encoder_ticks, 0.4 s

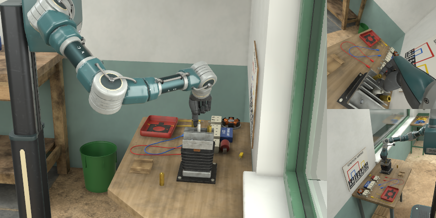R joints 47 40 -55 86 89 -72 -60, 526 -98 180, 0 -1 -100, -1 100 -1, 0, tips 13 36 123, 16 58 125, 6 44 72, -10 40 63, -21 39 57. Torso joints 875. Base. Camera 474 -1678 829, -3 93 -36, 100 4 0
2583,2500,1427,3026,3058,1234,1369,0,13,36,123,16,58,125,6,44,72,-10,40,63,-21,39,57,875,0,0,2048

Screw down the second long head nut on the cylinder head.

2391,2509,1573,3257,2593,1322,2076,0,18,49,118,19,42,118,6,44,67,-10,40,59,-20,40,54,875,0,0,2048
